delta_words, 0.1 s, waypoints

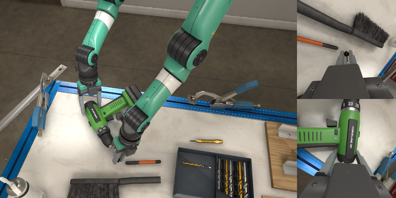R -237 836 513, -9 95 -30, -84 -23 -49, 57. L -111 829 298, -31 94 -16, -81 -35 -46, 15. Base. Camera 1788, 0 83 56, 100 0 0

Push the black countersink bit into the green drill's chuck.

R right 0 tipaway 0 close 10 L left 1 away 5 ccw 1 close 15 B500500500
